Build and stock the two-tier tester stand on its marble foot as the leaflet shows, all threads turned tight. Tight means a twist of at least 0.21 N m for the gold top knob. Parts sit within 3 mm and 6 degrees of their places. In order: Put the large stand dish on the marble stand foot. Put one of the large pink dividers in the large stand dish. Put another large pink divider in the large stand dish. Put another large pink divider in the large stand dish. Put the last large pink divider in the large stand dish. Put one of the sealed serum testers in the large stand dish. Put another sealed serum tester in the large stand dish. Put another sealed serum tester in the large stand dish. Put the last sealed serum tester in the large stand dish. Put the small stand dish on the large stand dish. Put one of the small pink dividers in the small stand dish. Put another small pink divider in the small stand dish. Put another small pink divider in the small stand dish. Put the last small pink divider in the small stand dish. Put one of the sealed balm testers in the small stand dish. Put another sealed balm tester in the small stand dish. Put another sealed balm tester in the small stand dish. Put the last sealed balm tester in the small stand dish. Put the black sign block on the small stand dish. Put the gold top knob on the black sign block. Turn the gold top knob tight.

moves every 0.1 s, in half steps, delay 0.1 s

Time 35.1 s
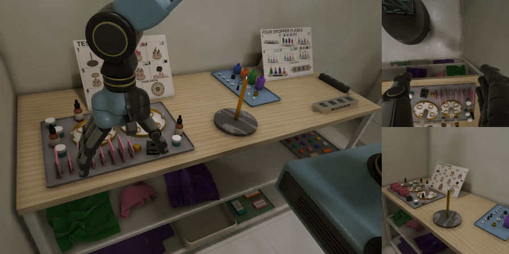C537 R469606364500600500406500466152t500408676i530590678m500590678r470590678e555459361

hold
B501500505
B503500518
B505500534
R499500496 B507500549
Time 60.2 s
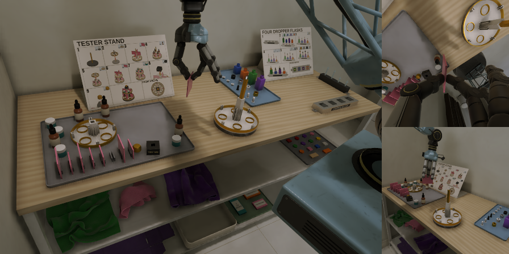C537 R511603474508598481597488477000t500487675i530599675m500509678r470599675e526483387

R611486584500534500500e532506568
R611488584500532502500e532510570
R611486584500532502500e534514572
R611488584500532500500
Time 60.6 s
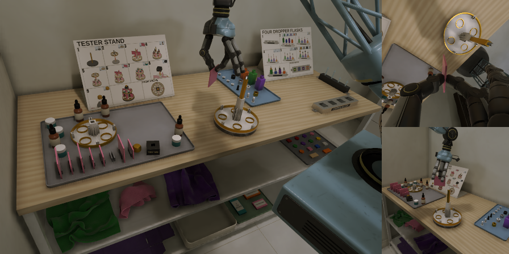C537 R534601492502598479588488455000t500487675i530599675m500509678r470599675e533484401

R610490582502532500500
R605500570502532502500
R600518555502528502500
R587542532500522500500
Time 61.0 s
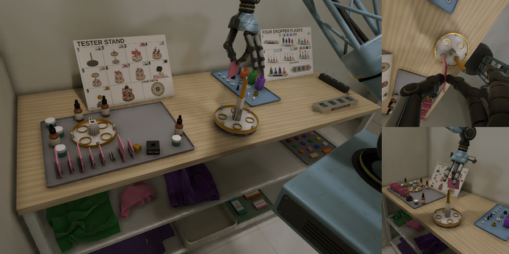C537 R557599508496598479575489435000t500487675i530599675m500509678r470599675e542488416

R568560511500514500500e511528537
R547566491502508500500
R531568479502504500500
R525564474
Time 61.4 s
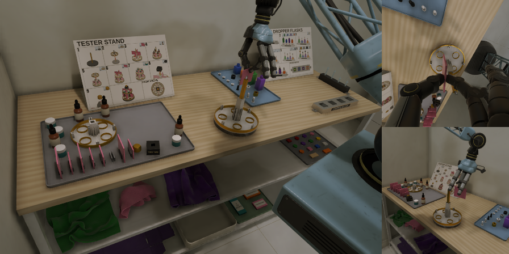C537 R572610511494598480567489427000t500487675i530599675m500509678r470599675e546493425

R520564473
R517554475
R512540482
R507524489
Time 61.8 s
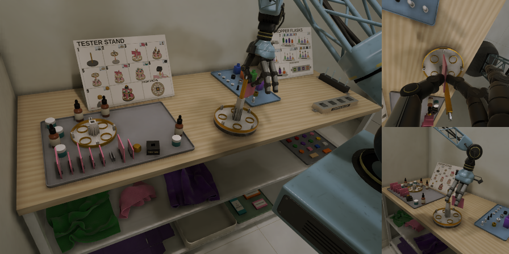C537 R576623506493598480567490426000t500487675i530599675m500509678r470599675e545496427

hold
hold
hold
hold
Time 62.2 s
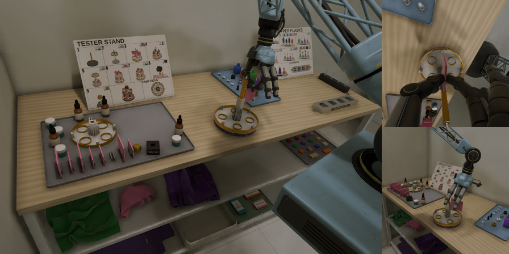C537 R577626505494598480567490426000t500487675i530599675m500509678r470599675e545497427

hold
R500500500500502500500
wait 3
R495508495500500498500
R493516491
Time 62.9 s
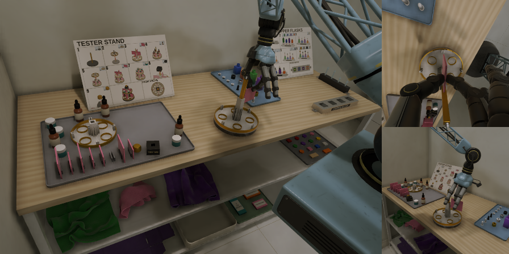C537 R577626505493598480566490426000t500487675i530599675m500509678r470599675e545497427

R493520493500498498500
R500520498
R500528500498500500500
R500536498498500502500e496524517
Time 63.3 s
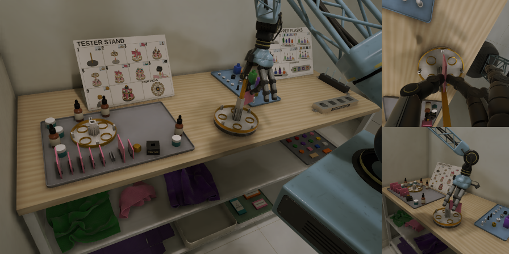C537 R576630504495598480567489426000t500487675i530599675m500509678r470599675e543499427

R500538500
R500534500500500502500
R500528500498500502500
R500524500
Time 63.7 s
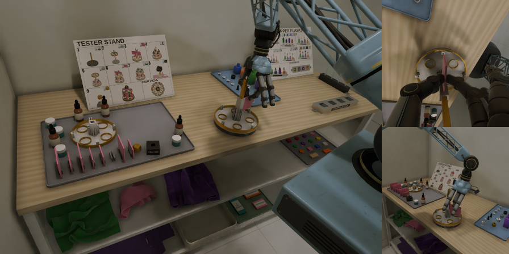C537 R576638503494598479567489426000t500487675i530599675m500509678r470599675e543504431

R500524500
R500528498502500498500
R500524498504500497500
R500516498
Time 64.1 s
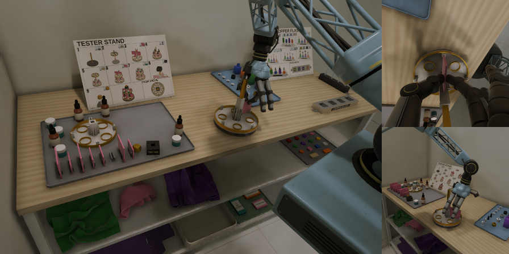C537 R576643504494597479567488426000t500487675i530599675m500509678r470599675e543507433

R500506500
hold
R500500500
hold
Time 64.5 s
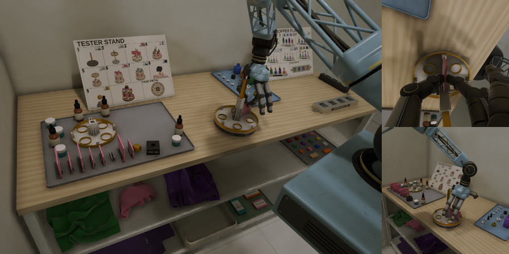C537 R576645503494598480567489426000t500487675i530599675m500509678r470599675e542508433

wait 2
Rt500505498m500492497
Rt500499500m500499500
Rm500501500
Rt500499500
R500502500t500499500m500501500
Rt500499500
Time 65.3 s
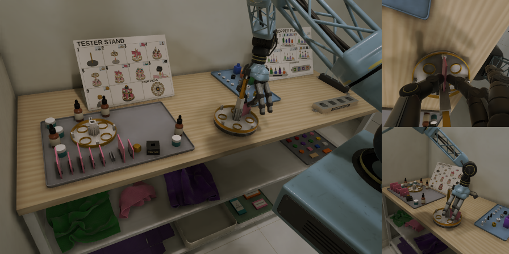C537 R576645503494598480567489426002t500486675i530599675m500511678r470599675e542508433

Rt500497500m500502500
Rm500502499
Rt500499500i500503498r500503498
Ri500514491m500502500r500514491
Ri500515490r500515490
